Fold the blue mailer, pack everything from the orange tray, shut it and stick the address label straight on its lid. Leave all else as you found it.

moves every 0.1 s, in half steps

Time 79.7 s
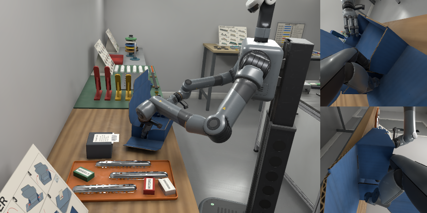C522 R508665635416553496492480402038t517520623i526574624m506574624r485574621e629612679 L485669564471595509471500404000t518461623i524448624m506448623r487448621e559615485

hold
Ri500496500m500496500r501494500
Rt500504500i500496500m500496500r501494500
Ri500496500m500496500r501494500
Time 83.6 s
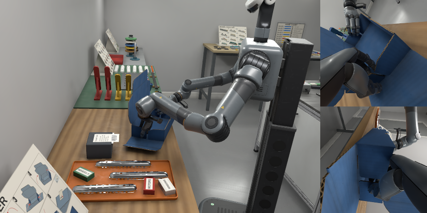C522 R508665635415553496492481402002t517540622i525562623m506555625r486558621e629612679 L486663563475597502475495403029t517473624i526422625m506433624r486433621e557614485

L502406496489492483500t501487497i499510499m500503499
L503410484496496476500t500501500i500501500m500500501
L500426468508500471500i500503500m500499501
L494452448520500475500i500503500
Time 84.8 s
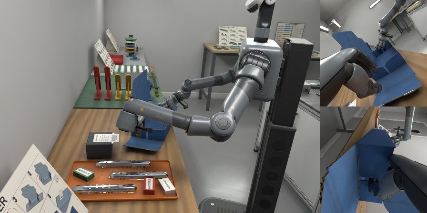C522 R507665635415553496493481402001t517541622i525560622m506556625r486559621e629612679 L482645529506590543488543411024t517474624i525433624m506433624r486433621e560608475

L498502504
hold
hold
hold
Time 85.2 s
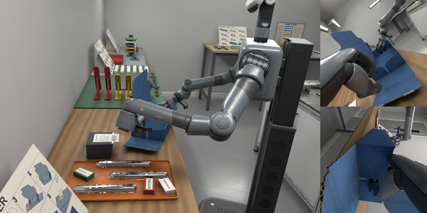C522 R507665635415553496492481402001t517541622i525560622m506556625r486559621e629612679 L483645530506591542487542410024t517474624i525433624m506433624r486433621e560608475

hold
L498500502
L498506500t500501500i500499500m500498500r500499500
L496526496
L494548494
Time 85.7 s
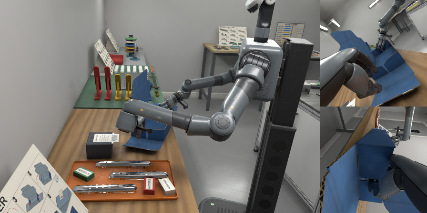C522 R508665635415553496492481402001t517541622i525560622m506556625r486559621e629612679 L483646529506591542487542410025t517474624i525432624m506432624r486432621e559609476

L493558492
L493558492
L496556496
L498554500
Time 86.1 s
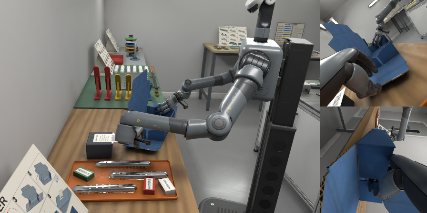C522 R507665635415553496492481402001t517541622i525560622m506556625r486559621e629612679 L482658527506591542487542410026t517474624i525432624m506432624r486432621e558611480

L498548504
L499540508
L501524514496502500500
L503504522490506503500
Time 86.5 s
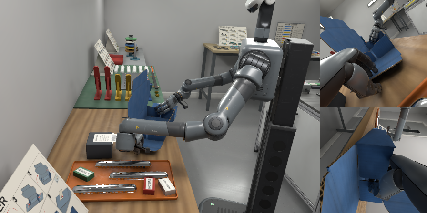C522 R507665635415553496492481402001t517541622i525560622m506556625r486559621e629612679 L482667528506591542487542410026t517474623i525432624m506432624r486432621e556612483

L508484536482508503500
L509468543474508504500
L509468541470510506500
L506478536470512508500
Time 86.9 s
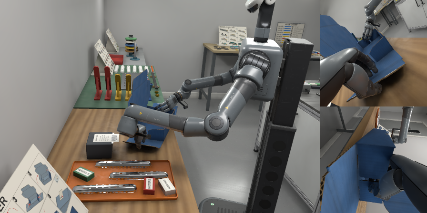C522 R507665635415553496492481402000t517541622i525560622m506556625r486559621e629612679 L484663536505597524480525405027t517475624i525432624m506432624r486432621e557611481

L504486528472508506500
L503492522478502503500
L501496512488500503500
Lt501497500
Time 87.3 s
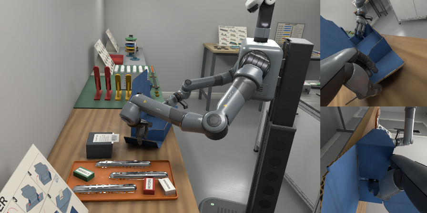C522 R507665635415553496492481402000t517541622i525560622m506556625r486559621e629612679 L485660539502600508476509403028t516476624i525432624m506432624r486432621e556610481

hold
hold
Lt501497500
Lt500498500i500502501m500502501r500503500
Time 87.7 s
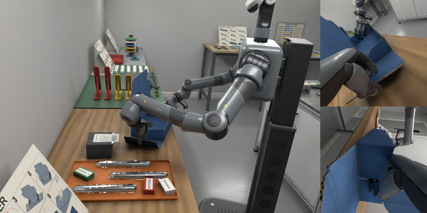C522 R507665635415553496492481402000t517541622i525560622m506556625r486559621e629612679 L484660539502600508476509403027t517475624i525432624m506432624r486432621e556610481

Lt500499500i500504501m500504501r500505500
Li500505500m500505500
Li499507500m500506500r500505500
Li499507500m500506500r500505500
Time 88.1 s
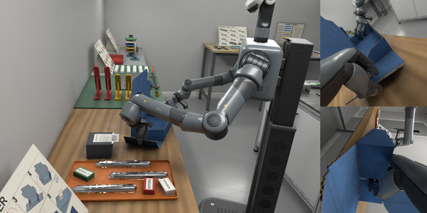C522 R507665635415553496492481402000t517541622i525560622m506556625r486559621e629612679 L484660539502600509476509403022t517476624i525438625m506438625r486438621e556610481

Li499506500m500505500r500505500
Li499507499m500506499r500505500
Li499507499m500506499r500505500
Lm500505500r500505500
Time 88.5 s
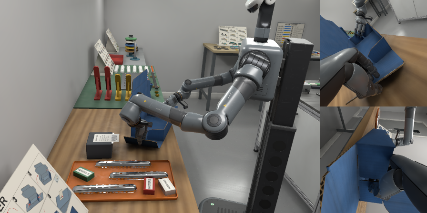C522 R507665635415553496492481402000t517541622i525560622m506556625r486559621e629612679 L484661539502600509476509403014t517477624i524447625m506445624r487444621e556610481

Lm500504500r500505500
Lt500493499m500499500r501506500
Lt501488498i500503499m500499499
Lt502483496i500506497m500501498
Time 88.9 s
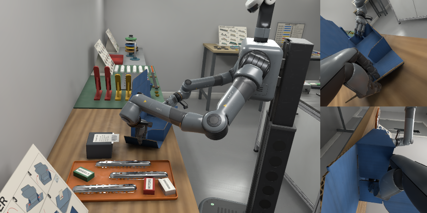C522 R507665635415553496492481402000t517541622i525560622m506556625r486559621e629612679 L484660539502600509476509403006t517470623i524450624m506446624r487451621e556610481

Lt502484496i499506497
Lt502486496i499507497m500504499
Lt501489497r500503498
L500500506t501489497i499509497r500504498
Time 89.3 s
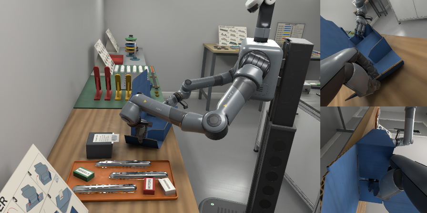C522 R507665635415553496492481402000t517541622i525560622m506556625r486559621e629612679 L485660539502600509476509403001t517467622i524450624m506449623r487451621e556610481

L503492514496500500500
L504480524490500503500r500502499
L506466528486500503500
L506456532486500503500i499506497
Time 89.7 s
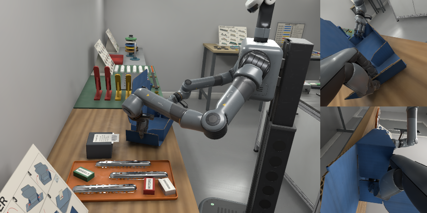C522 R507665635415553496492481402000t517541622i525560622m506556625r486559621e629612679 L485656543501600503476503403000t516467623i524451624m506450623r487452620e555609481

L509454538484500503500t502487496i499508497m500502500
L509456547484500505500
L512462555484500505500i499509497
L514468563484500503500
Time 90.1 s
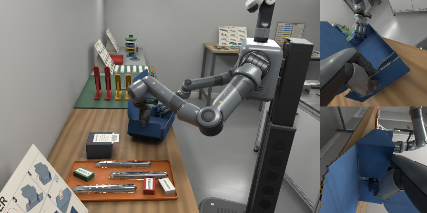C522 R507665635415553496493481402000t517541622i525560622m506556625r486559621e629612679 L488646553497599490476490403000t516466622i524452624m506451623r487451621e551607483

L517478569482500503500m500502499
L517488569484500505500
L515496567484500505500
L514502559486500503500
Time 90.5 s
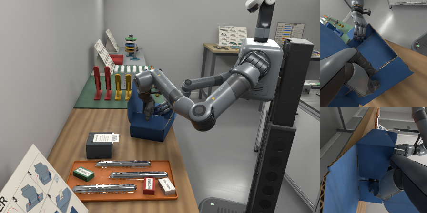C522 R507665635415553496492481402000t517541622i525560622m506556625r486559621e629612679 L491643567494597478477477406000t516467623i524452624m506451623r487451621e544606490

L506506536
L501508514
hold
hold
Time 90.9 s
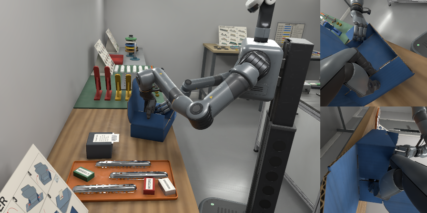C522 R508665635415553496492481402000t517541622i525560622m506556625r486559621e629612679 L492643570494597476477475406000t516467623i524452624m506451623r487451621e543606494

hold
hold
Lt501493498i500504498r500501500
Lt500499500i500499500m500501500r500501500
Lt500501500m500499500r500499500
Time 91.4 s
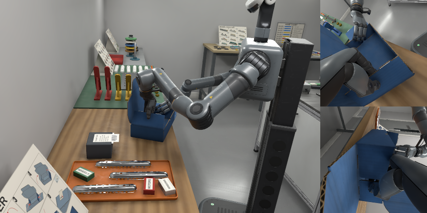C522 R507665635415553496492481402000t517541622i525560622m506556625r486559621e629612679 L492643570494597476477475406000t516468623i524451624m506451623r487451621e543606494

Lt500502500i500499501m500498500r500498499
Lt500502500i500498501m500497500r500497500
L498502500t500502500i500498500m500497500r500497500
Lt501508500i501491499m500487501r499492499
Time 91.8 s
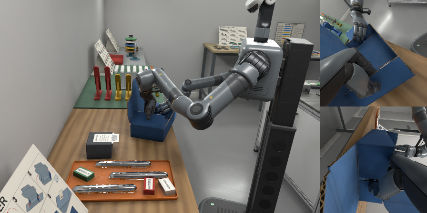C522 R507665635415553496492481402000t517541622i525560622m506556625r486559621e629612679 L492644570494597476477475406006t516471623i524450625m506448623r487448621e543606494

Lt501515500i502481500m500484500r498481500
Lt501521500i502477500m500482501r498477501
Lt501525499i502480500m500481501r498478501
Lt501522498i502483500m500483501r499485500
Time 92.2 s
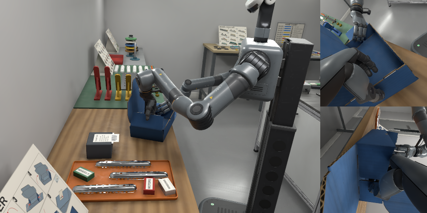C522 R507665635415553496492481402000t517541622i525560622m506556625r486559621e629612679 L492644570494597476477476406051t517494623i526427625m506427624r485424621e543606494

Lt501515497m500489500
Lt501507499
Lt501500500
Lt500496501
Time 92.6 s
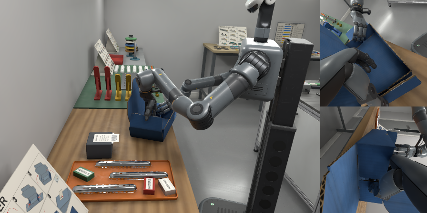C522 R507665635415553496492481402000t517541622i525560622m506556625r486559621e629612679 L492644570494597476477476406076t518509621i527416625m506416624r484416621e543606494

Lt500494501
Lt500493501
Lt500493501
Lt499493501
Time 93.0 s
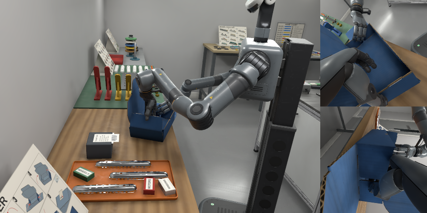C522 R507665635415553496492481402000t517541622i525560622m506556625r486559621e629612679 L492644570494597476477476406070t518503622i527416625m506416624r484416621e543606494

Lt499494501
Lt499495501
Lt500496501
Lt500496500
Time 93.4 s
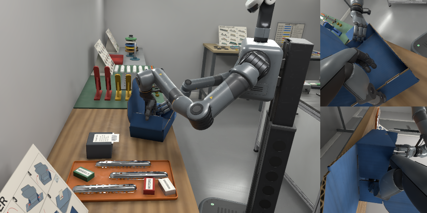C522 R507665635415553496492481402000t517541622i525560622m506556625r486559621e629612679 L492644570494597476477476406064t517497623i527416625m506416624r484416621e543606494

Lt500497500
hold
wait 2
Lt500499501
L495494492508500497500
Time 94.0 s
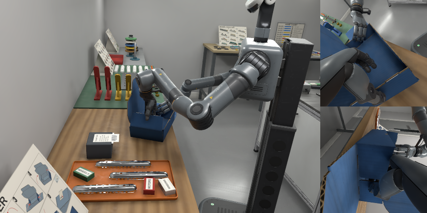C522 R507665635415553496492481402000t517541622i525560622m506556625r486559621e629612679 L492644570494597476477476406063t517495623i527416625m506416624r484416621e543606494

L491480479520498495500
L488472465530496492500t500499500
L487472455534494492500t500500499
L485478451534494492500t500501500
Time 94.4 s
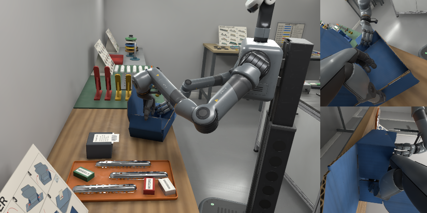C522 R507665635415553496492481402000t517541622i525560622m506556625r486559621e629612679 L491638563499600496479496402062t517495624i527416625m506416624r484416621e548607486

L485486451532492494500
L485492451532490494500t500501500
L484498445534490492500
L482502443534492494500t500499500
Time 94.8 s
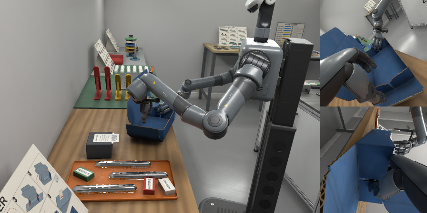C522 R508665635415553496492481402000t517541622i525560622m506556625r486559621e629612679 L488636553503598521485521403064t517496624i527416625m506416624r484416621e556609480

L482506443532492494500t500497500
L482512441532490494500t500496500
L482520437532488496500t500495500
L482530435530486498500
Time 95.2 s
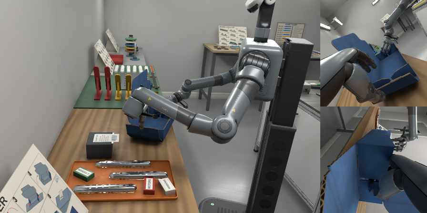C522 R507665635415553496492481402000t517541622i525560622m506556625r486559621e629612679 L485637540503590544493545411060t517492624i527416625m506416624r484416621e563613478

L484534435530486498500
L487528451524490498500
L492514476
L496504496502498498500
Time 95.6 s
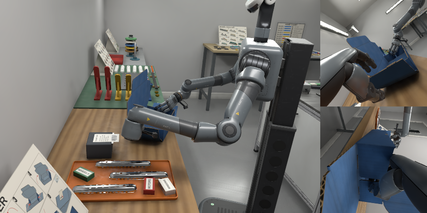C522 R507665635415553496492481402000t517541622i525560622m506556625r486559621e629612679 L482642530500581559499559419058t517491624i527416625m506416624r484416621e566615478

L498502504
hold
hold
L495530486
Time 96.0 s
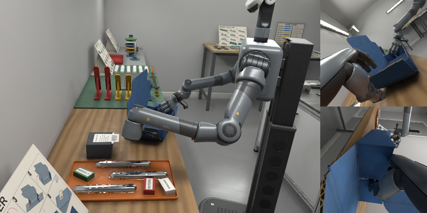C522 R507665635415553496492481402000t517541622i525560622m506556625r486559621e629612679 L482642530500581559500559419058t517491624i527416625m506416624r484416621e566615479

L495558478502498500500
L498560502508502499500
L504542536512508499500
L508514560514516499500
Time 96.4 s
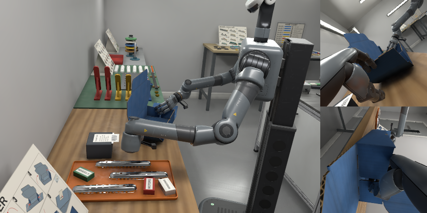C522 R507665635415553496492481402000t517541622i525560622m506556625r486559621e629612679 L482652530501578562499562422058t517490624i527416625m506416624r484416621e564617483

L509490572514520499500
L511482575516522499500
L511484577516520499500
L513494579514516497500e480504533
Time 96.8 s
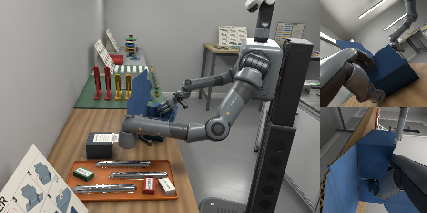C522 R507665635415553496492481402000t517541622i525560622m506556625r486559621e629612679 L486650547512569571488572432058t517490624i527416625m506416624r484416621e559619491

L515504577510512497500
L517516575
L515524567502502500500
L509520541
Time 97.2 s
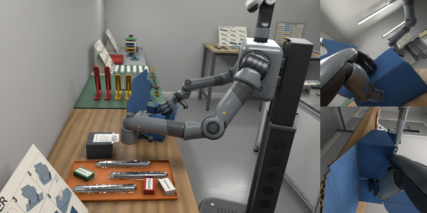C522 R507665635415553496492481402000t517541622i525560622m506556625r486559621e629612679 L489652561517566573485575436058t517490624i527416625m506416624r484416621e558621498

hold
hold
L498502502
Lm500500501
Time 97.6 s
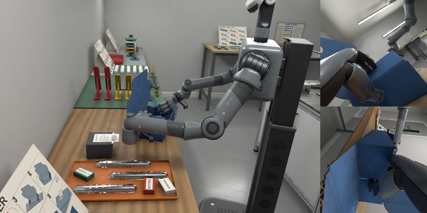C522 R507665635415553496492481402000t517541622i525560622m506556625r486559621e629612679 L490653564517565574485576437058t517490624i527416625m506416624r484416621e558621499

L498502504498500500500t500499500i500502500m500502501r500503500
L499508510488500503500t500496500i500504500m500505501r500505500
L499512516478500505500i500504500m500505500
L499512516472500506500t500496500i500505500m500505500r500505500
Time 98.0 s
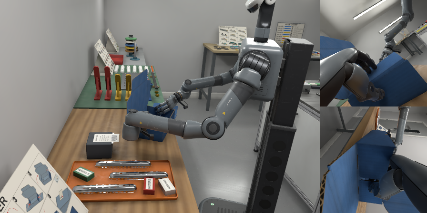C522 R507665635415553496492481402000t517541622i525560622m506556625r486559621e629612679 L490655566516571569483570431052t517488624i527419625m506419625r484420621e558621498

L499514512470502506500t500496500i500505500m500500499r500505500
L499514508470502506500t500501500i500505500m500499500r500505500
L500512506470502508500t500495499i500504499m500502500r500504500
L500512506470500508500t500495499
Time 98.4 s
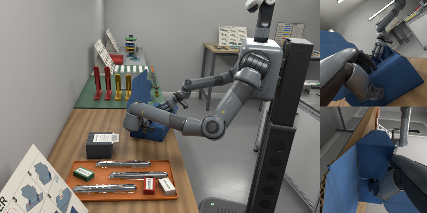C522 R507665635415553496492481402000t517541622i525560622m506556625r486559621e629612679 L490657566513585551479553418047t517485624i526423625m506420624r485426621e558620495

L500514506470500508500t500494500i500504500m500504500r500503500
L498514504470502508500t500495500i500504500m500503500r500503500
L498512504470502508500i500504500m500503500r500504500
L498512504470502508500t500496500i500504500m500504500r500502500
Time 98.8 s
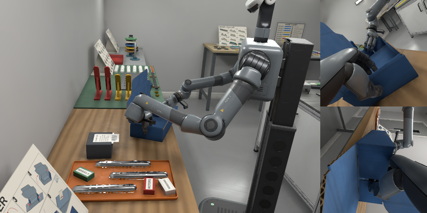C522 R508665635415553496492481402000t517541622i525560622m506556625r486559621e629612679 L490660566507595529476530408036t517479623i526428624m506425624r485430621e557618494

L500512502470502506500i500504500
L500512502470500506500t500496500i500504500m500503500r500501500
L498510502470500508500t500496499i500504500m500503500
L496510502472502508500t500495499i500504500m500503500
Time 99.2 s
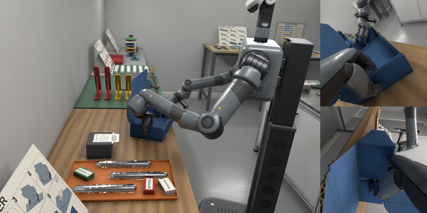C522 R508665635415553496492481402000t517541622i525560622m506556625r486559621e629612679 L490661566503599510475511404029t517476623i526431624m506429624r485431621e554616493

L496510502474502508500m500503499r500501500
L496510502478500507500t500497500i500504500m500503500
L496508502481500509500i500504499
L496510502485500513500t500497500m500502500r500501500
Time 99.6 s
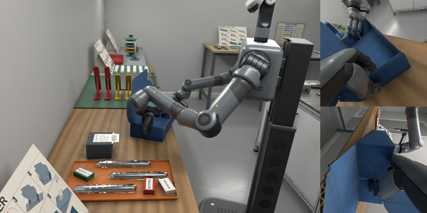C522 R508665635415553496492481402000t517541622i525560622m506556625r486559621e629612679 L490663566496600492474491404023t517473623i525433624m506432624r486432621e552615494

L498514500489498517500
L498518498497498520500
L498522498503500522500t500496499r500501500
L498522496510500523500t501495499i500503500
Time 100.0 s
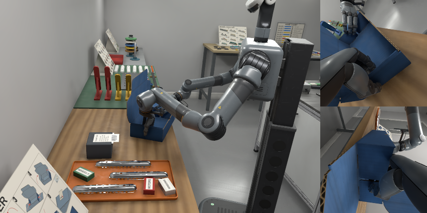C522 R508665635415553496492481402000t517541622i525560622m506556625r486559621e629612679 L489665566481598491476487404022t517472623i525434624m506433624r486433621e555616491

L498520494514500523500t501494499i500504500m500501500r500501500
L497518492516502523500t501493498r500501500
L496518494516502523500t501492498i500506499m500501500r500501500
L496514496509502515500t501492498m500501500r500501500
